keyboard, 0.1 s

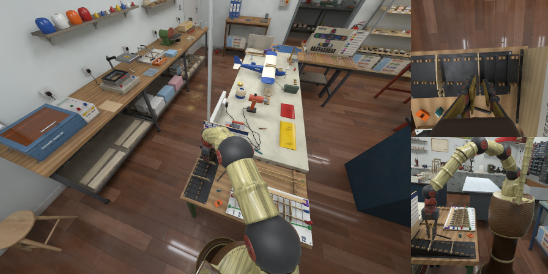R 13 933 536, 0 100 0, 34 0 94, 17. Base. Camera 1039, 0 78 62, 100 0 0

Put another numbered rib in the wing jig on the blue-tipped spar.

> f4
